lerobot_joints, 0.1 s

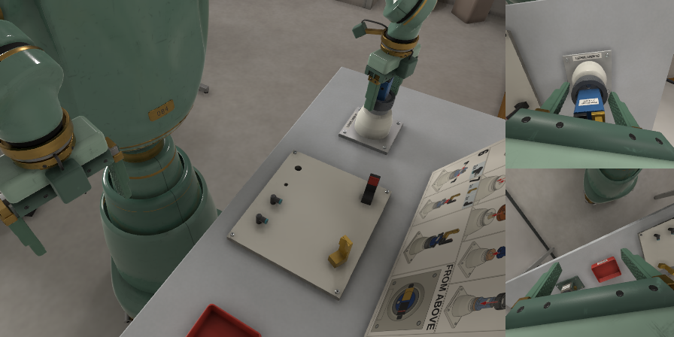R joints 111 64 -102 135 128 -105 103, 348 -250 226, 0 0 -100, 0 100 0, 110. L joints 78 74 -89 108 106 -90 55, 415 399 92, 0 1 -100, 11 99 1, 72. Torso joints 336. Base. Camera 703 -303 635, -47 48 -74, 71 70 0
{"right_j1.pos": 111.1, "right_j2.pos": 64.2, "right_j3.pos": -101.5, "right_j4.pos": 135.0, "right_j5.pos": 128.2, "right_j6.pos": -104.7, "right_j7.pos": 102.9, "right_grip.pos": 100, "left_j1.pos": 78.5, "left_j2.pos": 74.1, "left_j3.pos": -89.5, "left_j4.pos": 108.0, "left_j5.pos": 105.8, "left_j6.pos": -90.0, "left_j7.pos": 55.4, "left_grip.pos": 66, "t1.pos": 336.0, "forward.pos": 0.0, "left.pos": 0.0, "turn_left.pos": 0.0}

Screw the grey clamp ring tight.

{"right_j1.pos": 111.1, "right_j2.pos": 64.2, "right_j3.pos": -101.5, "right_j4.pos": 135.0, "right_j5.pos": 128.2, "right_j6.pos": -104.7, "right_j7.pos": 102.9, "right_grip.pos": 100, "left_j1.pos": 78.7, "left_j2.pos": 74.2, "left_j3.pos": -89.8, "left_j4.pos": 108.0, "left_j5.pos": 105.7, "left_j6.pos": -89.5, "left_j7.pos": 82.6, "left_grip.pos": 66, "t1.pos": 336.0, "forward.pos": 0.0, "left.pos": -0.1, "turn_left.pos": 0.0}
